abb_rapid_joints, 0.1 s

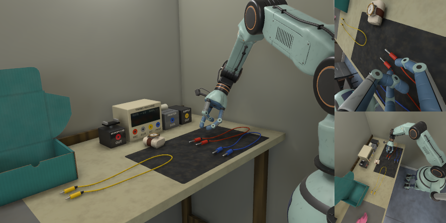R joints 34 54 71 -140 -75 -137, 524 -190 64, 8 63 -77, -10 -76 -64, 31, tips 0 28 103, 18 10 147, -18 10 147. Torso joints 290. Base. Camera -155 630 391, 71 -66 -24, -69 -73 -5
MoveAbsJ [33.7,53.9,70.9,-139.6,-74.9,-136.6], vmax, fine, tool0;
g_MoveTo 30.6;
Set_thumb [0.0,28.0,102.8];
Set_index [18.2,10.4,146.8];
Set_middle [-18.2,10.4,146.8];
Set_torso [290.1];
Set_base [0.0,0.0,0.0];

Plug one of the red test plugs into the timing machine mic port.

MoveAbsJ [32.5,56.3,69.0,-139.0,-73.8,-136.4], vmax, fine, tool0;
g_MoveTo 30.5;
Set_thumb [0.0,28.0,102.3];
Set_index [18.3,10.3,147.0];
Set_middle [-18.3,10.3,147.0];
Set_base [-0.2,-0.2,0.0];
